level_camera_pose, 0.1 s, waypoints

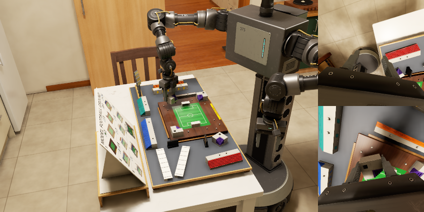R 3 974 1539, 0 100 0, 71 0 71, 54. L 400 903 1013, 0 100 0, -96 0 30, 64. Base. Camera 1090, -3 56 83, 100 6 0
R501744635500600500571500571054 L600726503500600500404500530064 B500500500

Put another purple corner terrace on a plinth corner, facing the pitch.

R499744637501600500583499556045
